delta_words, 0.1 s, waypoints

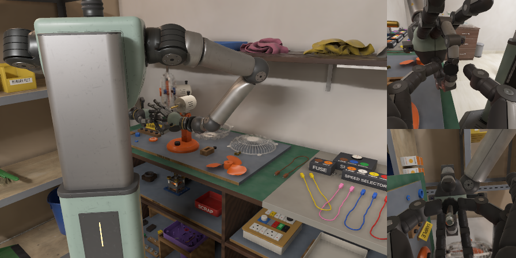R -194 397 1349, -91 0 41, 0 -100 0, 15, tips 0 -19 128, 23 78 145, 0 14 130, -23 86 142. L -192 400 1354, 63 -4 -78, -78 1 -63, 33, tips 0 26 144, 23 -103 129, 0 -25 146, -23 -103 129. Base. Camera 1369, -1 31 95, 100 2 0

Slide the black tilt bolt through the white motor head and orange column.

R right 0 close 14t500512494i500501500m500478486r500503498 L right 0 open 1t500500500i500500500m500500500r500500500 B500500500
